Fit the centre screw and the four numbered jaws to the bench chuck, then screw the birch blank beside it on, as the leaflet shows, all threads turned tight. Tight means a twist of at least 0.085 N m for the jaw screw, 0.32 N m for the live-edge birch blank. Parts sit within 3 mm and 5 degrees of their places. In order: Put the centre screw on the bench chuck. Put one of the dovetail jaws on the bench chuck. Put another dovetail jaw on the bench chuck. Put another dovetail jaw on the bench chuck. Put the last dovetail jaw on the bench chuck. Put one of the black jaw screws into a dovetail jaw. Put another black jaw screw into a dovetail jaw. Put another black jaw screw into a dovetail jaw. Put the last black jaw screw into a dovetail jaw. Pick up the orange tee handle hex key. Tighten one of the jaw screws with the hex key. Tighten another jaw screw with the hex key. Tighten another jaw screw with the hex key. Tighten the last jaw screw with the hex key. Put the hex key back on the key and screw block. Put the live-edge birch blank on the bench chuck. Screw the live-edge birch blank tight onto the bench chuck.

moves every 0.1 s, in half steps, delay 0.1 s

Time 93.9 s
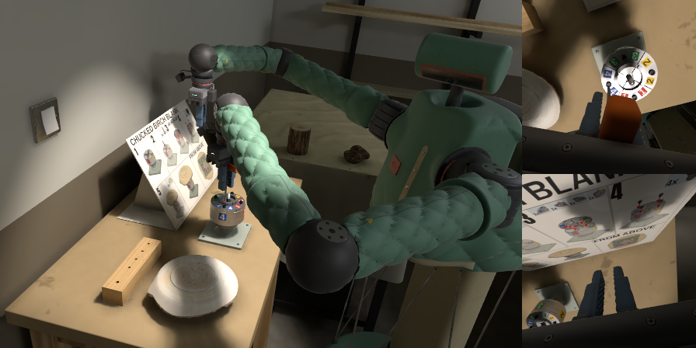C527 R460624586500600500524500597014e532586689 L487638508500600500561500580019e535600392

L502496498502396500500
L502496498502396500500e497496506
L502496498500394500500
L502496498500394500500
L504498499502394500500e497496506
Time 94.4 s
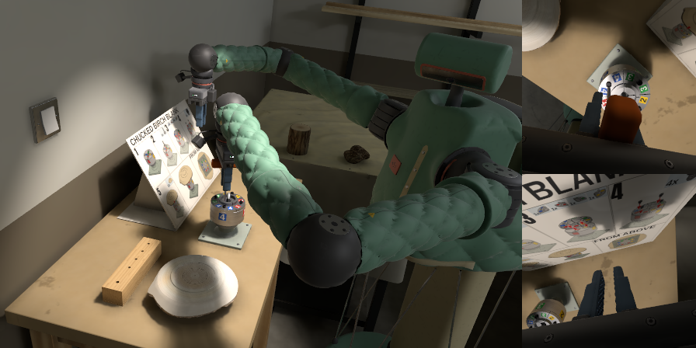C527 R460624586500600500524500597014e532586689 L487637508500600500465500594019e535597392

L502498498502394500500
L502496498500396500500e497490506
L502496498500424500500
L502496498500468500500
L502498498500492500500
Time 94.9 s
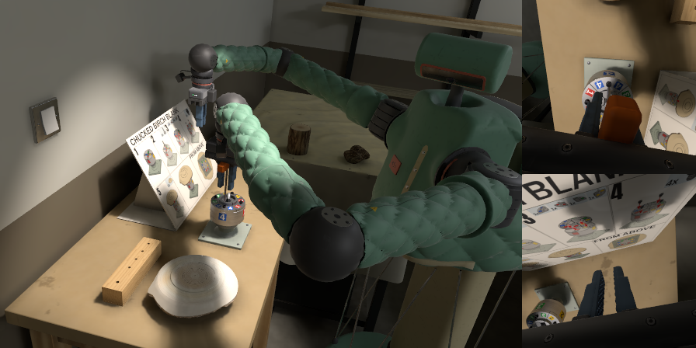C527 R460624586500600500524500597014e532586689 L487637508500600500407500536019e536593391

hold
hold
L504502499500498500500
L504512499
L502516498
L502514498
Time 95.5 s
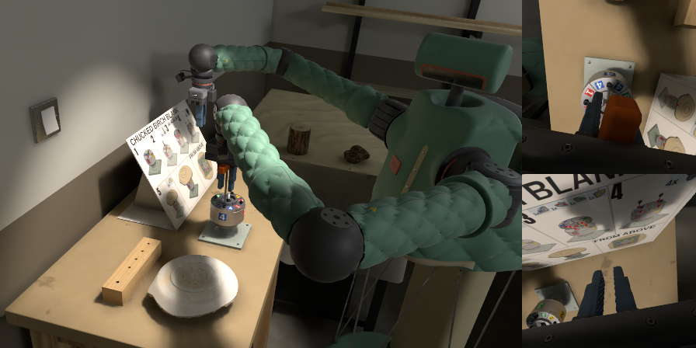C527 R460624586500600500524500597014e532586689 L487639508500600500406500534019e536594392

L502506498502512500500
L502500498502530500500
L504498499500556500500
L504498499500586502500e495510507
L504498499500604500500
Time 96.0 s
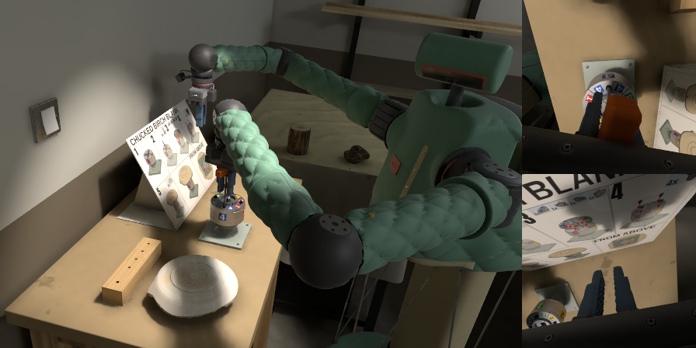C527 R460624586500600500524500597014e532586689 L487641507500600500417500555019e536597391

L502498498500610500500
L504498499500608500500e495516505
L504498499500608500500
L504498499500610500500
L502498498498610500500e492512511
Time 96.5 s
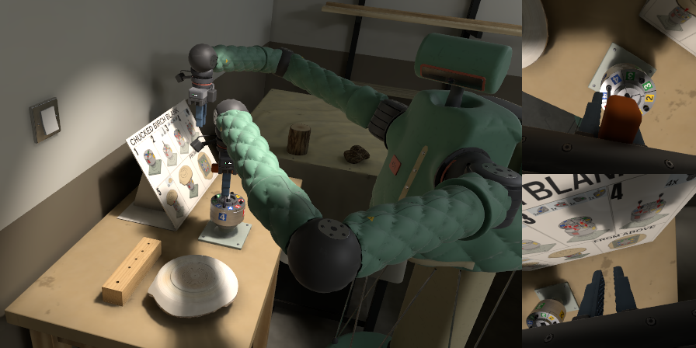C527 R460624586500600500524500597014e532586689 L487641508499600500504500600019e536599391

L502498498498608500500
L502498498500608500500
L502498498500608500500e495516505
L502498498500610500500
L502498498500610500500e495512507
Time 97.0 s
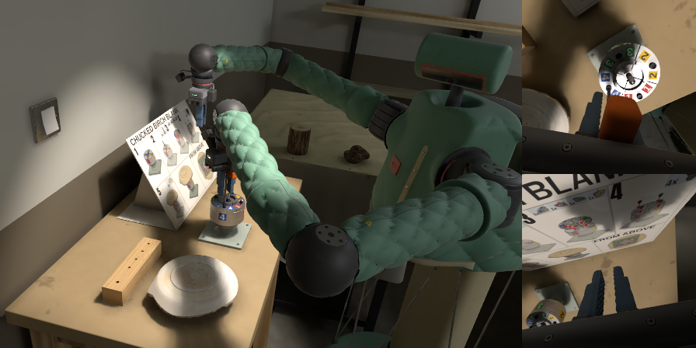C527 R460624586500600500524500597014e532586689 L487641508500600500588500548019e535602392

L502498498500606502500
L502498498500608502500
L502498498500612500500e495510507
L502498498500610500500
L502498498500610502500
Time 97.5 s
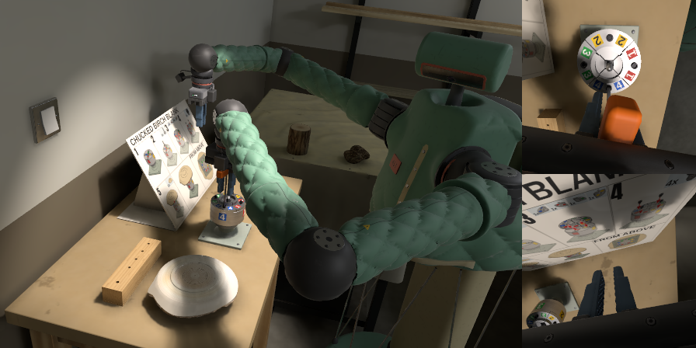C527 R460624586500600500524500597014e532585689 L487641508500600500585500448019e535604392

L502498498500610502500
L502498498500608500500e495510505
L502498498500608500500
L502498498502608500500
L502498498502610500500e497508504
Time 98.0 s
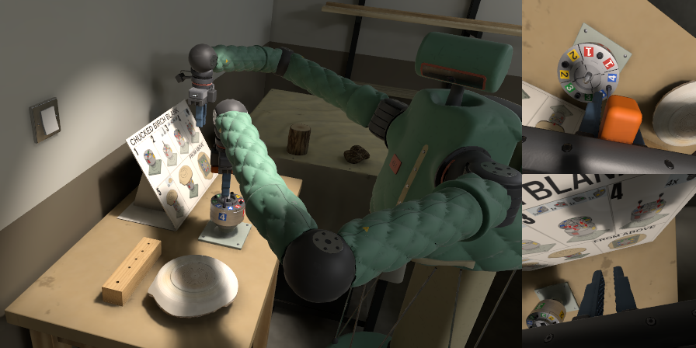C527 R460624586500600500524500597014e532586689 L487642508500600500498500400019e535605392

L502498498500610502500
L502498498500608502500
L502496498500582500500
L502490498500528500500
L502484498500472500500e495494505
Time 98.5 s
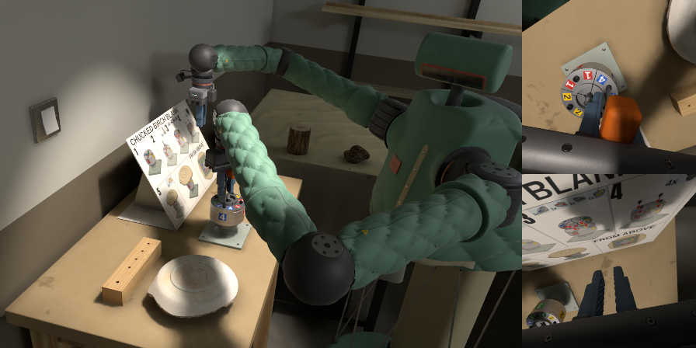C527 R460624586500600500525500597014e532586689 L487642507500600500417500445019e535607392

L502482498502428500500e497490506
L504486499500404502500e497490504
L504488499500396500500e497492504
L502490498500394500500
L502492498500394500500
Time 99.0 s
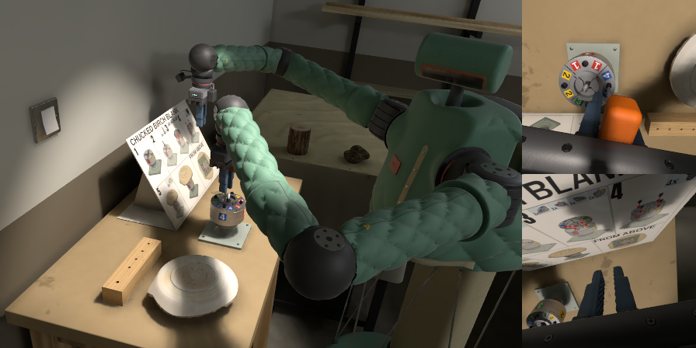C527 R460624586500600500524500597014e532586689 L487639507500600500466500406019e535603392

L502492498500394500500
L502494498500392500500e497492504
L504496499500396500500
L504496499502396500500
L502496498502396500500
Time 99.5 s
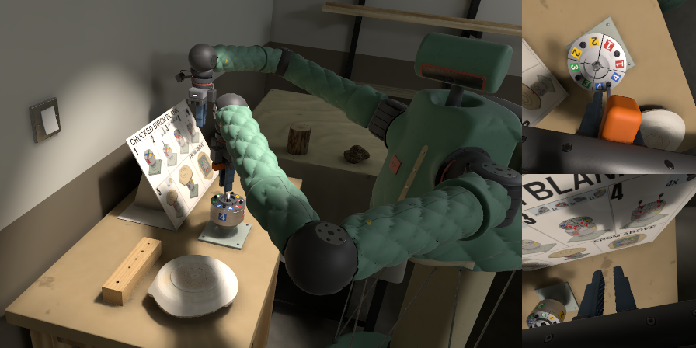C527 R460624586500600500524500597014e532586689 L487638507500600500562500422019e535601392

L502496498500394500500e497494504
L502496498500394500500
L502498498500394500500
L502498498500394500500e497496504
L504496499500394500500
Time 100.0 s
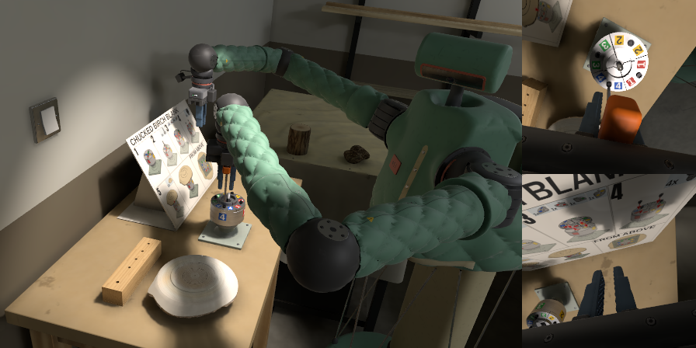C527 R460624586500600500524500597014e532586689 L487638507500600500600500510019e535599392

L504496499502396500500e497496506
L502496500502394500500
L502496498500394498500e497492504
L502498498500394498500
L502496498500394500500
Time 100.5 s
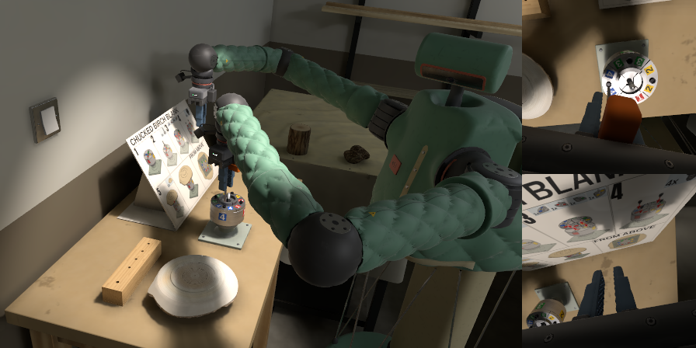C527 R460624586500600500524500597014e532586689 L487638508500600500545500589019e536595391

L502496498500394500500e497494506
L502496498502396500500
L502496498502394500500
L504498499500392500500e497490506
L502498498500394500500
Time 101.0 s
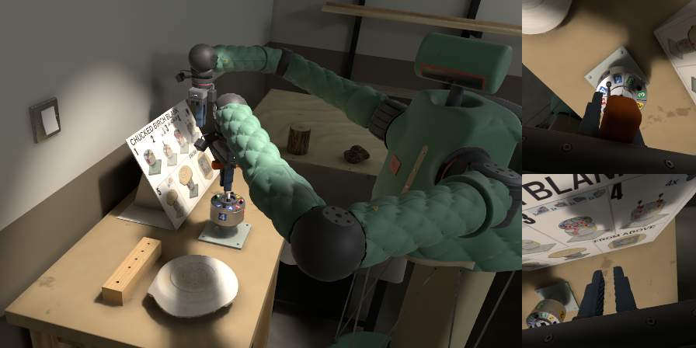C527 R460624586500600500524500597014e532586689 L487638508500600501448499586019e536593391

L502496500500402500500
L502496498500438500500
hold
hold
hold
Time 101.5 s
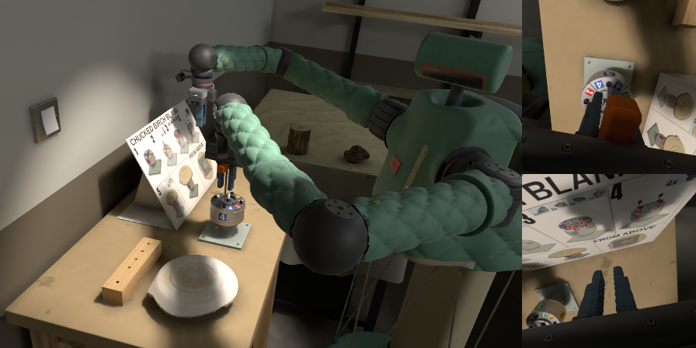C527 R460624586500600500524500597014e532586689 L487638508500600500406500535019e536590391

L504506499500498500500
L504516499
L502518498
L502512498500504500500
L502504498500520500500e495504507
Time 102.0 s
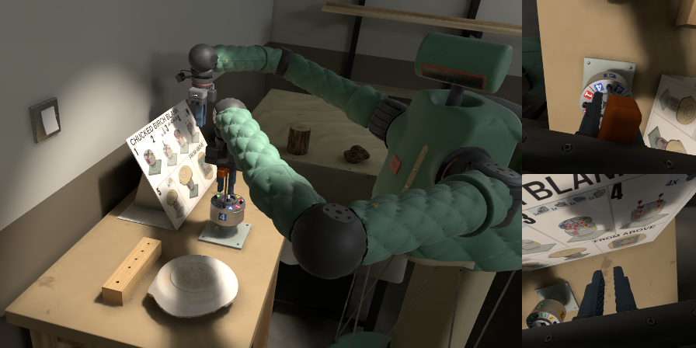C527 R460624586500600500524500597014e532586689 L487641508500600500406500534019e536592391

L502500500500540500500
L504496499500570502500
L504496499502594500500
L504496499500608500500e495518503
L504496499500608500500
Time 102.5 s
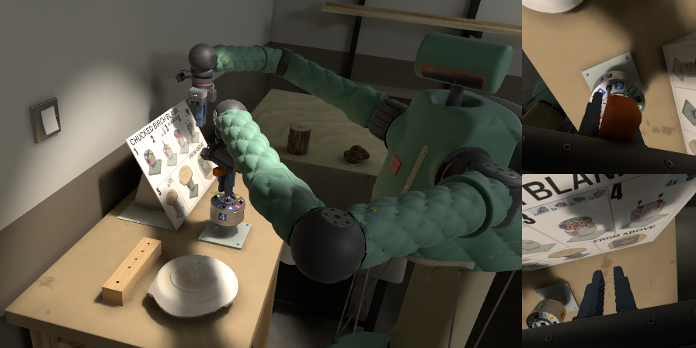C527 R460624586500600500525500597014e532586689 L487642508500600500443500582019e536594391

L504496499500608500500
L504496499500608500500e492518509
L504496499500612500500
L504496499500610498500e492512511
L502496498498606498500
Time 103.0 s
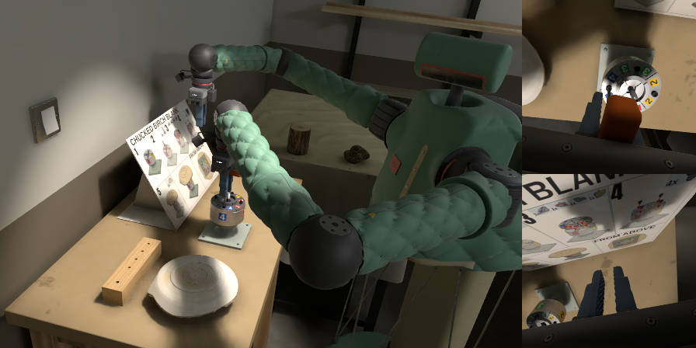C527 R460624586500600500524500597014e532586689 L487642508499600501543500590019e536597391

L504496499498606500500
L504496499500610500500
L505496497500610500500e495512507
L503496496500610500500
L503496496500610500500
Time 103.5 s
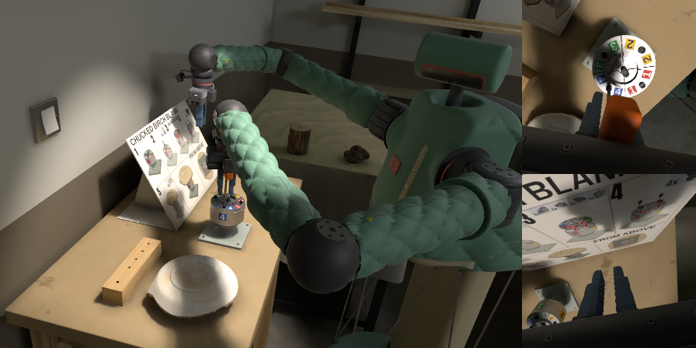C527 R460624586500600500524500597014e532586689 L487642508499600500599501510019e535599391

L502496498500610500500e495514505
L502496498500610500500
L502496498500608500500
L502496498500610502500e494508509
L502496498500608502500
